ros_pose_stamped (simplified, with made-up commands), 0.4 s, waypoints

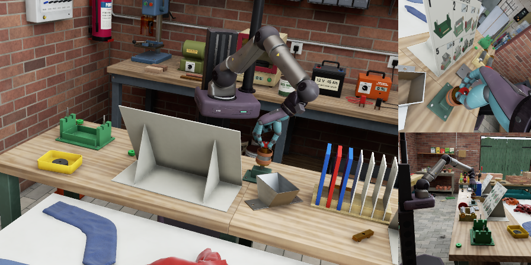R 625 49 149, 1 0 -100, -29 -96 0, 14, tips 24 33 123, 24 59 124, 7 66 126, -10 43 55, -22 42 51. Base. Camera 1991 -453 733, -91 17 -37, 15 98 9
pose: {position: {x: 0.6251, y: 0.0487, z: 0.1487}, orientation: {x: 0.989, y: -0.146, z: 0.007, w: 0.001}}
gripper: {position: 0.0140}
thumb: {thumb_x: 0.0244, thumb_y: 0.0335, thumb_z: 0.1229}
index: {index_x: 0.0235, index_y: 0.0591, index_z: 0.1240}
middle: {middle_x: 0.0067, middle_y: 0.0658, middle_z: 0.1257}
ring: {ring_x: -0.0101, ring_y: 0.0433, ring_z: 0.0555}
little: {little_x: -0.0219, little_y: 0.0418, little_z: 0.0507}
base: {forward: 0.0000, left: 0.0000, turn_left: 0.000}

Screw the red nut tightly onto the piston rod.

pose: {position: {x: 0.6198, y: 0.0524, z: 0.1484}, orientation: {x: 0.990, y: -0.144, z: 0.001, w: -0.002}}
gripper: {position: 0.0269}
thumb: {thumb_x: 0.0228, thumb_y: 0.0223, thumb_z: 0.1235}
index: {index_x: 0.0239, index_y: 0.0701, index_z: 0.1245}
middle: {middle_x: 0.0068, middle_y: 0.0754, middle_z: 0.1254}
ring: {ring_x: -0.0101, ring_y: 0.0425, ring_z: 0.0573}
little: {little_x: -0.0217, little_y: 0.0413, little_z: 0.0522}
base: {forward: -0.0004, left: 0.0002, turn_left: 0.001}
